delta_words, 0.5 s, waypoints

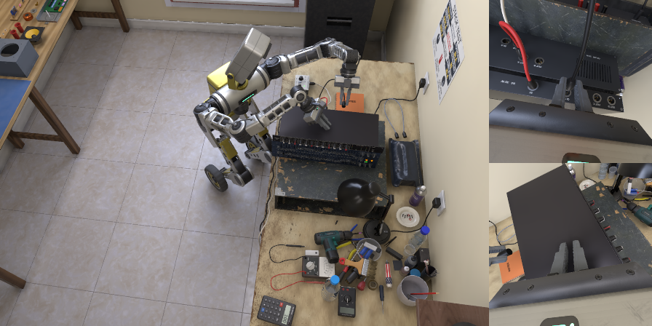R 268 1519 1099, 62 74 -26, -39 0 -92, 12. L 365 1551 1251, -10 80 -59, 98 0 -18, 16. Base. Camera 2587, -5 85 52, 100 6 0

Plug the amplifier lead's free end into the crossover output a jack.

R down 17 tipaway 1 tipleft 2 L left 1 down 1 near 18 tipaway 0 close 16 B500500500
